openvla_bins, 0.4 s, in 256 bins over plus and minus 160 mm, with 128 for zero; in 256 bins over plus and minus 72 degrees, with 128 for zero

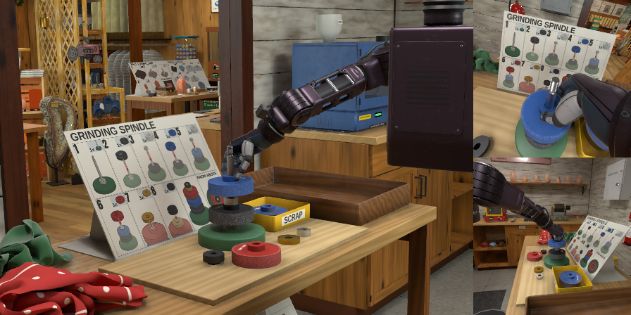R -12 37 1553, -36 92 -18, -66 -12 74, 16, tips 13 20 104, 12 59 105, 6 38 52, -9 36 47, -18 35 43. Base. Camera 1325, -2 -99 -17

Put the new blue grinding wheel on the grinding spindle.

128 137 129 128 128 128 2 128 128 128 128 128 128 128 128 128 128 128 128 128 128 128 128 128 128
